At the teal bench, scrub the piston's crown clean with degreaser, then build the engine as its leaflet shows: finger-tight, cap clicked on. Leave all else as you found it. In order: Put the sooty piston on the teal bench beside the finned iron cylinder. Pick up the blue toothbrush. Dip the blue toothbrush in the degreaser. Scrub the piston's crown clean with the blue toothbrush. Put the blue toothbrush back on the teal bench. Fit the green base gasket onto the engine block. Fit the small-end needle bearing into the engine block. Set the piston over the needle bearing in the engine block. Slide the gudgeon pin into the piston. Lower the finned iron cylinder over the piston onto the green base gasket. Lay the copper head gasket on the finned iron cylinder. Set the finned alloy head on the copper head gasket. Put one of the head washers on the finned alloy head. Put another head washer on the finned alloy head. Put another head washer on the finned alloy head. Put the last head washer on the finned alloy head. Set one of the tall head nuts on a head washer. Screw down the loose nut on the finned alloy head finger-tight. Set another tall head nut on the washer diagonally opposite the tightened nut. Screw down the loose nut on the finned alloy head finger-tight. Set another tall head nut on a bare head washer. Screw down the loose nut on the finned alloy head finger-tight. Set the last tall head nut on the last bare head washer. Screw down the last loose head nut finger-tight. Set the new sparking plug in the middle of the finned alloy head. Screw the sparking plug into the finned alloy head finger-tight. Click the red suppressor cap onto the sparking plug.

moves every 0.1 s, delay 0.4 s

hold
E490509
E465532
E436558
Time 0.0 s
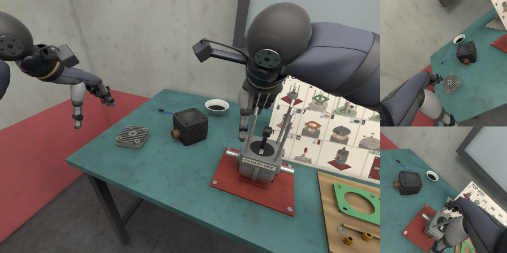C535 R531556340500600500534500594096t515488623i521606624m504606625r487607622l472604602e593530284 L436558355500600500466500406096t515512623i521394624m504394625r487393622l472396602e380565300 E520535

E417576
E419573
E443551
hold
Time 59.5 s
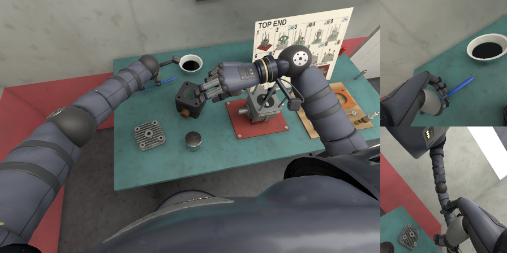C563 R511597327432573507430439464047t515515625i524577626m506577625r490540566l478539560e602608279 L462656389511599496535492407008t516463623i523440624m506440624r490457556l478458551e433588298 E484563

R483495508506500509500t500502500i500499500m500499500r500500499l501500500 L510450480486497467500
R484502506t501513497i499494499m500494498r500500498l500500499 L511451479486497467500
R489504503t499494502i500504501m500504502r500500501l500500501 L511451478486497466500
R495502501m500503501 L512452478486497466500
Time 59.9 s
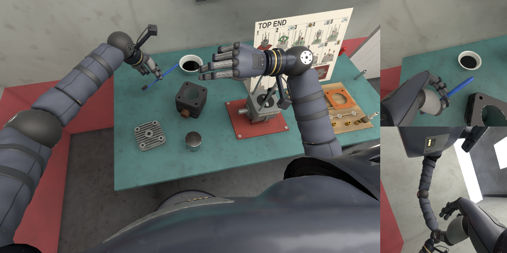C563 R509583334411539522456428446028t515524624i523567625m506568625r490540566l478539560e590617276 L468635380554582481528461413008t516463623i523440624m506440624r490457556l478458551e416585294 E484563

L513451478487497467500
R500500500 L513452478487497467500
L513453478487497467500e500520484
L514454479487497468500e503521483
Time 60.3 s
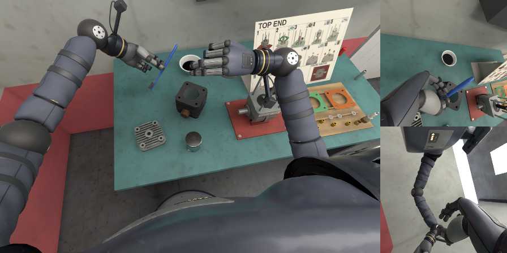C563 R503583336409534523459428444018t515531623i523564625m506565625r490540565l479539559e583620278 L474613370586543472507435424008t516463623i523440624m506440624r490457556l478458551e409588289 E484563

L515457480488497470500
L518467484492498478500
L520478489495499487500
L518487493
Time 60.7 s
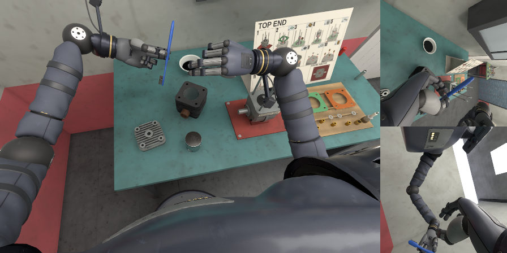C563 R502583336409534523459428444026t515526625i523567625m506567625r490540566l479539560e582620279 L480591361596494473477426437008t516463623i523440624m506440624r490457556l478458551e408596283 E484563

L512494496
L506497499500500499500
hold
hold
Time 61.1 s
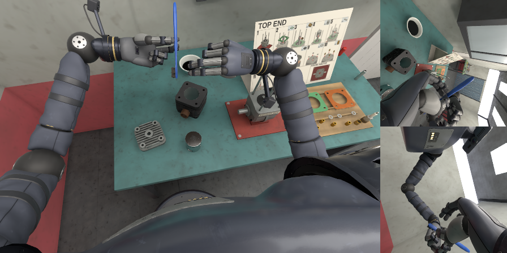C563 R502583336409534523459428444026t515526625i523567625m506567625r490540566l479539560e582620279 L488577355591466477459428444008t516463623i523440624m506440624r490457556l478458551e412603278 E484563

hold
hold
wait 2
R496501501499500501500
R492503502498500501500
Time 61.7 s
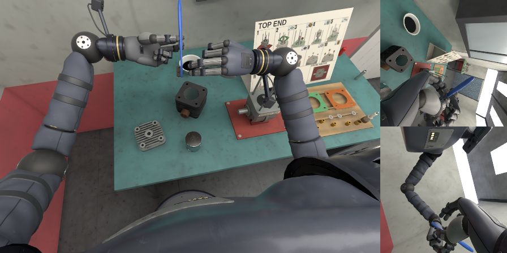C563 R503583336409534523459428444026t515526625i523567625m506567625r490540566l479539560e583620279 L490576354591465477459428444008t516463623i523440624m506440624r490457556l478458551e413603278 E484563

R489504503498499501500
R489504503
R489504503
R490503502
R492502502
R494502501
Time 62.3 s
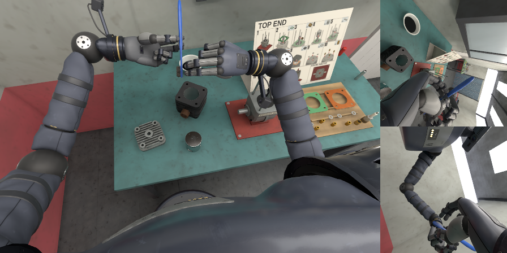C563 R500584337408534522460426445026t515526625i523567625m506567625r490540566l479539560e580620279 L490576354591465477459428444008t516463623i523440624m506440624r490457556l478458551e413603278 E484563

R496502501
hold
hold
hold
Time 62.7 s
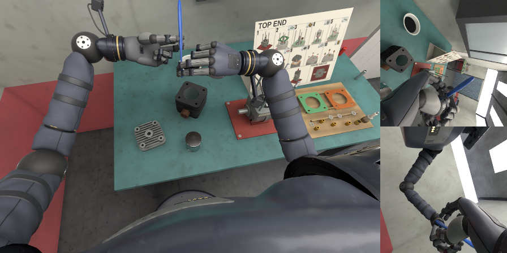C563 R495586338408534521460426445026t515526625i523567625m506567625r490540566l479539560e578621281 L490576354591465477459428444008t516463623i523440624m506440624r490457556l478458551e413603278 E484563

Rt500507500i500495500m500495500
hold
Rt500507500i500495500m500495500
Rt500506500i500495500m500495500
Rt500505500i500495500m500495500
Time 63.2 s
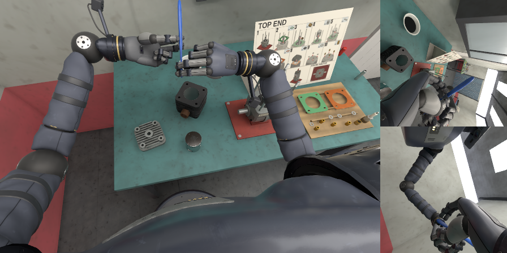C563 R494586338408534521460426445025t515526625i523567625m506567625r490540566l479539560e577621281 L490576354591465477459428444008t516463623i523440624m506440624r490457556l478458551e413603278 E484563

Rt500505500i500495500m500495500 Lt499494498
Rt500502499i500499499m500499499
Rt501510496i500496498m500497498r500500499l500500499
Rt502518493i499493497m499493496r500500497l500500497
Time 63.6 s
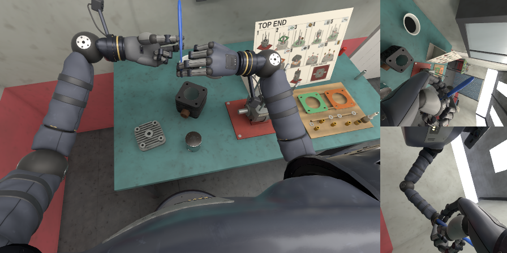C563 R494586338408534521460426445010t515535625i523560626m506560625r490540566l479539560e577621281 L490576354591465477459428444008t516463623i523440624m506440624r490457556l478458551e413603278 E484563

Rt502521492i498490497m499491496l501500497
Rr500500497
Rt502519493r500500497l501501498
Rl500500498
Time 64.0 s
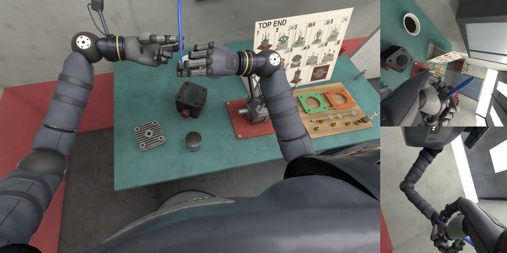C563 R494586338408534521460426445007t515537624i524558625m507559625r490540565l479539559e577621281 L490576354591465477459428444008t515463622i523440624m506440624r490457556l478458551e413603278 E484563

Rr500500497l500500498
Rl500500498
Rr500501497l500501498
hold
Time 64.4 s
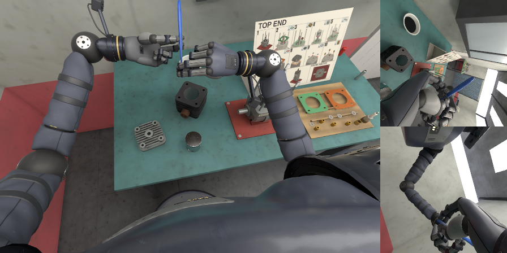C563 R494586338408534521460426445006t515537624i523558626m506559625r490540561l479540556e577621281 L490576354591465477459428444008t515463622i523440624m506440624r490457556l478458551e413603278 E484563

hold
Rr500501498l500501498 Lt500497499i500501500m500502500
Lt499500500i500501500m500501500
Lt500502500i500499500m500499500
Ri498490496r499502499 Lt500503500i500497500m500497500
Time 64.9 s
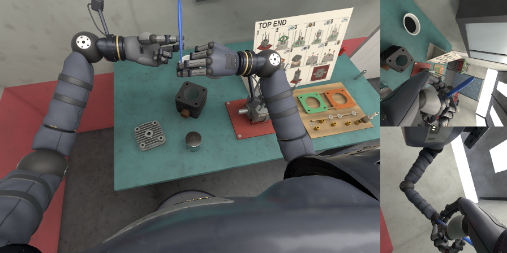C563 R494586338408534521460426445006t515537624i523558626m506559625r490541558l479540553e577621281 L490576354591465477459428444008t515463622i523440624m506440624r490457556l478458551e413603278 E484563

Lt500503500i500496500m500496500
Lt500503500r500501501l500500501
Lt500505501i500498500m500497500r500502504l501502503
Lt500505501i500498500l501503504
Lt500505502i500498501m500498501r500501506l500501504
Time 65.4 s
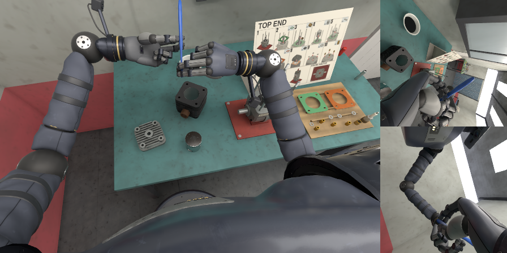C563 R494586338408534521460426445006t515537624i523558625m506558625r490542556l478541551e577621281 L490576354591465477459428444013t515466623i523437625m506438624r490457556l478458551e413603278 E484563

Lt500503501r500501505l500501503
Lr500501504
Ll500500502
Lr500500502
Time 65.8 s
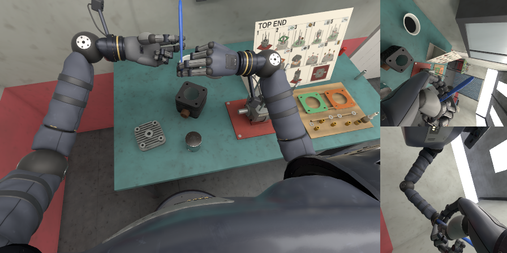C563 R494586338408534521460426445006t515537624i523558625m506558625r490543556l478541551e577621281 L490576354591465477459428444022t515471624i523434625m506434625r490459560l479461554e413603278 E484563

R503499499 L498501500t500508500i500492500m500492500l501500502
R507497498 L494502501t500516500i500484500m500484500
R513494497500501499500 L487506502t500523500i500477500m500477500
R519491496499504498500 L481510503501499501500t500520500i500481500m500481500l500500501
R520487500497509495500 L483519498504497504500
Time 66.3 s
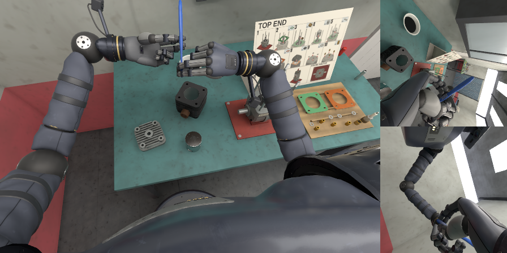C563 R494586338408534521460426445006t515537624i523558625m506558625r490543556l478541551e577621281 L490576354591465477459428444025t515473624i523433626m506433625r490460565l478461558e413603278 E484563

R515484505495517490500 L492528488509494508500
R510486511493523485500 L501537479513490512500
R506491517492526484500 L507543473516487515500
R503501525493526484500 L510547470518486516500
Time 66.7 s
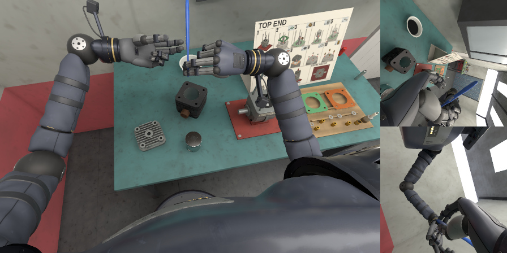C563 R500584337409535523458426447006t515537624i523558625m506558625r490543556l478541551e581620279 L485579355591466478459428444070t515495625i523410626m506410626r490460566l479461559e411604277 E484563

R500513532493525485500e510487518 L512548469518487516500
R498523539493525485500e493497521 L512548469518487516500
R496530544493524486500e479504522 L512548469518486516500
R495533546493524486500e469508523 L513547468518486516500
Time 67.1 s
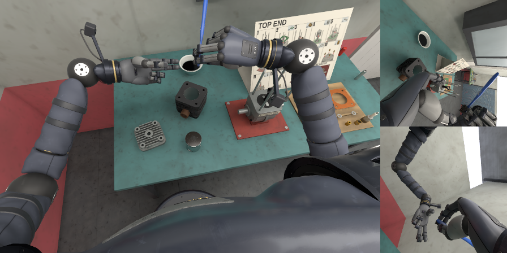C563 R505580343429555544431434471006t515537624i523558625m506558625r490543556l478541551e594613280 L485594348598485486480435427079t515500624i523406626m506406626r490460566l479461560e406611264 E484563

R495535546493524485500e462509523 L514547468518486516500
R495536546494522485500e460508522 L514549468518486516500
R494538545494520487500 L514550468518486516500
R493540544495518488500 L512546473515488514500
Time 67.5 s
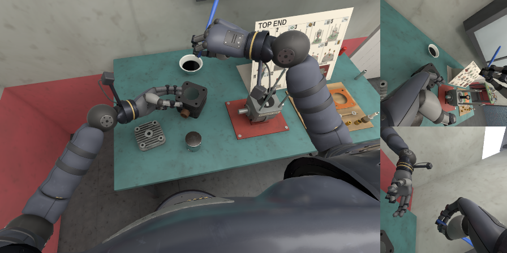C563 R506589359461572557414450505006t515537624i523558625m506558625r490543556l478541551e593611288 L490616336599510506510456411079t515500625i523406626m506406626r490460566l479461560e407619241 E484563

R492542542496516490500 L509538481511491510500
R492543541496513491500 L505527489506495506500
R491544541496512492500 L502513496502498503500
R491544541497512492500
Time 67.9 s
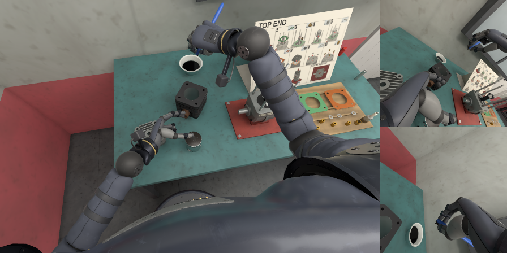C563 R506605379495582556413469538006t515537624i523558625m506558625r490543556l478541551e577614298 L495637323591528531535486407079t515500625i523406626m506406626r490460566l479461560e424625214 E484563

R490545540497511492500
R490543538497510492500e471482525
R491541536497510493500e476474531
R494537534498510493500e471474527
